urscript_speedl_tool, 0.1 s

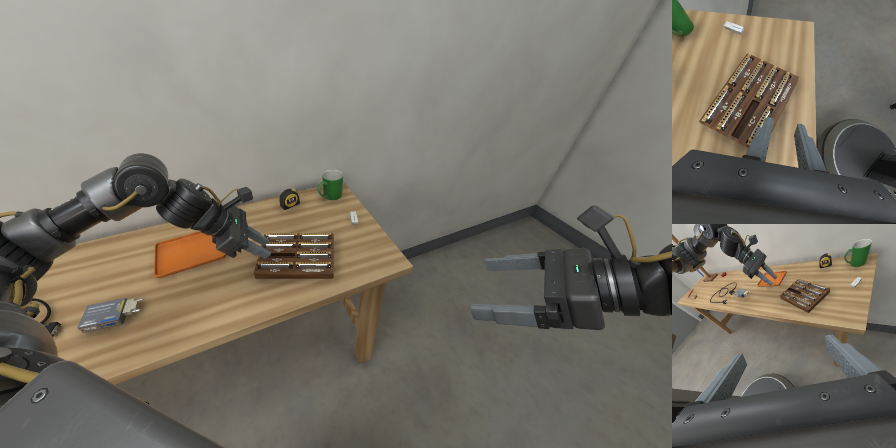R 231 348 250, -73 56 39, 55 15 82, 110. L -177 492 468, 54 81 22, 27 8 -96, 31. Camera 653, 0 66 75, 100 0 0

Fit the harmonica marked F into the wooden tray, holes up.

speedl(in_tool([-0.003, 0.002, -0.004, 0.00, 0.00, 0.00]), a=5) # right
rq_move(0) # right
speedl(in_tool([0.119, -0.058, 0.181, -0.31, -0.21, 0.27]), a=5) # left
rq_move(183) # left
